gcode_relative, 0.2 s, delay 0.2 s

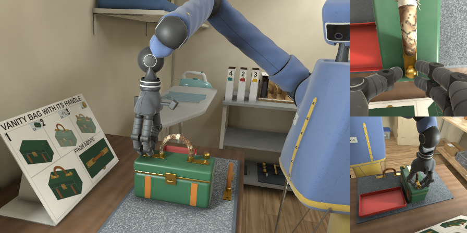R 663 234 163, 0 1 -100, 24 97 1, 19, tips 0 -22 176, 15 20 178, -15 20 178. Camera 497 1051 496, 10 -96 -27, -99 -12 5

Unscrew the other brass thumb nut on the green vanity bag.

G91 G1 X-0.6 Y0.4 Z0.3 A0.2 B0.1 C-15.5 S9.3
M100 (thumb) 0.0 2.6 0.0
M100 (index) 0.0 -2.6 0.0
M100 (middle) 0.0 -3.3 0.0
